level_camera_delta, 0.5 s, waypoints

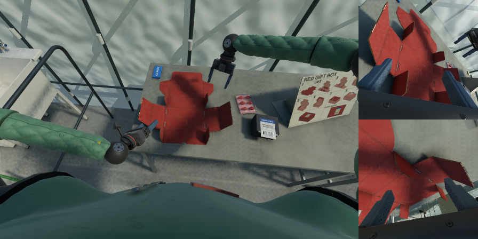R 217 669 621, -21 88 -43, 86 -4 -51, 90. L -148 672 359, 44 40 81, 79 -60 -13, 90. Base. Head 3 60. Camera 833, 0 87 50, 100 0 0

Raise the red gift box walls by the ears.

R458569515480449511500 L544574493547476563500 B500500500 E495496
